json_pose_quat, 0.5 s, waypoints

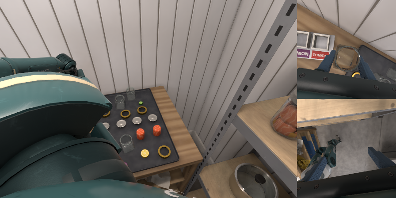R 113 -427 437, 0 0 -100, -34 -94 0, 110. L 174 773 174, 7 45 -89, 99 -16 0, 58. Base. Head 50 42. Camera 83 64 633, 48 57 -67, 77 -64 0
{"right": {"position": [0.113, -0.427, 0.437], "rotation": [0.000, 0.985, -0.170, -0.001], "gripper": 0.110}, "left": {"position": [0.174, 0.773, 0.174], "rotation": [0.153, -0.740, -0.631, -0.176], "gripper": 0.058}, "base": [0.000, 0.000, 0.000], "head": [0.872, 0.731]}

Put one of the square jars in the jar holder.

{"left": {"position": [0.075, 0.821, 0.148], "rotation": [0.159, -0.715, -0.659, -0.169], "gripper": 0.052}, "head": [0.870, 0.731]}
